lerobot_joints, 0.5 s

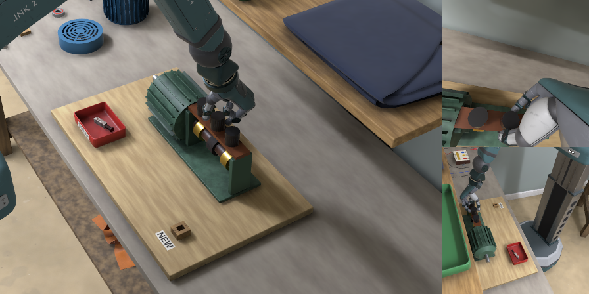R joints 3 64 87 10 43, 654 -1 1019, -12 42 -90, 72 -59 -37, 21, tips 15 21 125, 16 71 126, 7 45 63. Torso joints 937. Camera -200 -739 1979, 56 48 -68, 67 -74 3
{"j1.pos": 3.4, "j2.pos": 63.9, "j3.pos": 86.6, "j4.pos": 9.8, "j5.pos": 43.2, "grip.pos": 22, "thumb_x.pos": 15.3, "thumb_y.pos": 21.3, "thumb_z.pos": 124.8, "index_x.pos": 16.1, "index_y.pos": 70.7, "index_z.pos": 125.7, "middle_x.pos": 6.6, "middle_y.pos": 44.5, "middle_z.pos": 63.3, "t1.pos": 936.7}

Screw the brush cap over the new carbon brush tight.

{"j1.pos": 0.8, "j2.pos": 66.9, "j3.pos": 76.8, "j4.pos": 20.9, "j5.pos": -5.4, "grip.pos": 23, "thumb_x.pos": 14.7, "thumb_y.pos": 20.4, "thumb_z.pos": 124.8, "index_x.pos": 15.7, "index_y.pos": 72.8, "index_z.pos": 125.8, "middle_x.pos": 6.6, "middle_y.pos": 43.5, "middle_z.pos": 73.4, "t1.pos": 936.7}
